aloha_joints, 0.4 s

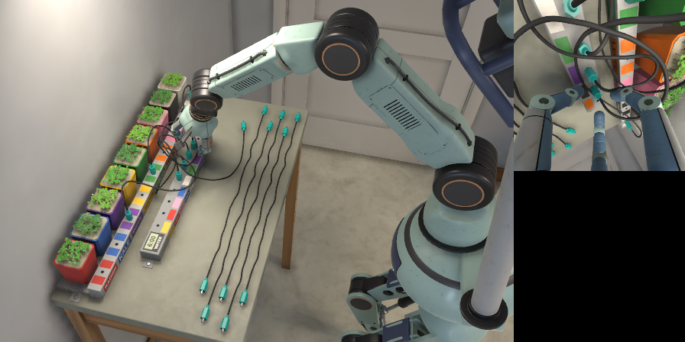R joints 6 33 87 -24 33 57, 612 -127 925, 30 -27 -91, 65 -64 41, 42, tips 0 -35 149, 23 13 147, -23 13 147. Torso joints 250. Base. Camera 214 810 1909, 16 -65 -74, -97 -23 0
[0.105, 0.579, 1.521, -0.423, 0.582, 0.994, 0.30, 0.000, -0.035, 0.149, 0.023, 0.013, 0.147, -0.023, 0.013, 0.147, 0.250, 0.000, 0.000, 0.000]

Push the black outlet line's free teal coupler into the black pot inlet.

[0.172, 0.543, 1.405, -0.121, 0.783, 0.518, 0.26, 0.000, -0.027, 0.147, 0.023, 0.014, 0.147, -0.022, 0.013, 0.147, 0.250, 0.000, 0.000, 0.000]
